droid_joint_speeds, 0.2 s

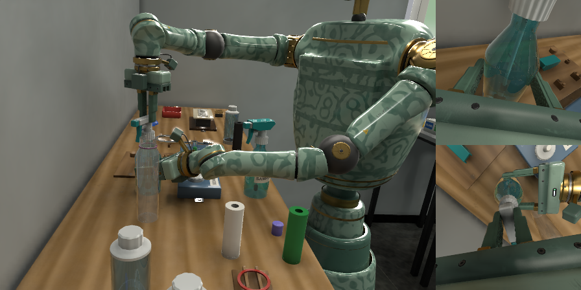R joints 98 15 -84 50 -134 118 139, 628 -160 215, -1 -1 -100, -58 82 0, 18. L joints 52 -6 -50 49 -101 26 -66, 624 -157 76, 48 -83 -29, -86 -51 2, 71. Torso joints 318. Base. Camera 915 664 427, -50 -81 -31, -86 50 7

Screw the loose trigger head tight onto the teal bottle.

[-0.01, 0.03, 0.03, 0.06, 0.01, -0.01, 0.02, 0.58, 0.00, 0.00, 0.00, 0.00, 0.00, 0.00, 0.00, 0.41, 0.000, 0.000, 0.000, 0.00]
